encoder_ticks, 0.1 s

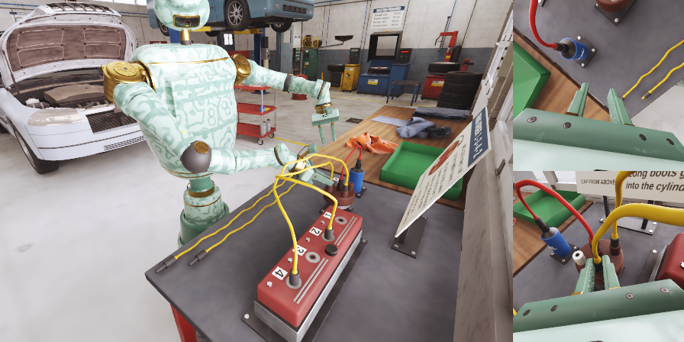R joints 58 -2 -88 69 14 -44 75, 536 172 143, 67 55 -50, 64 -77 2, 15. L joints 36 72 -39 115 93 -95 0, 430 387 216, 28 0 -96, -87 -42 -25, 34. Torso joints 415. Base. Camera 819 -580 588, -57 68 -46, 78 63 -2
2703,2030,1043,2836,2202,1553,2900,15,2460,2866,1609,3362,3110,967,2048,34,415,0,0,2048

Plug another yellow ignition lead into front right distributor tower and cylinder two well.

2706,2022,1033,2815,2223,1559,2889,0,2462,2864,1609,3357,3111,965,2045,34,414,0,0,2048
